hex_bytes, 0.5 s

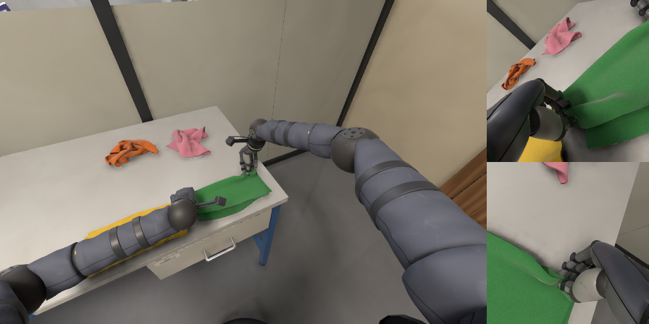R 17 601 544, 7 93 -37, -37 37 85, 2, tips 17 40 124, 24 58 126, 4 57 126, -12 51 122, -27 53 110. L -179 608 379, -5 99 14, 32 15 -93, 0, tips 15 -45 122, 20 -59 126, 4 -55 124, -13 -53 122, -28 -55 109. Base. Head -10 45. Camera 1428, 0 71 71, 100 0 0

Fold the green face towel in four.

800800800800800800FFF8008008008008008008008008008008008008008008007FF7E87B2800800800FFF7FF7EE7F780380D7FF7F78197F9800811800800800800800800800800800
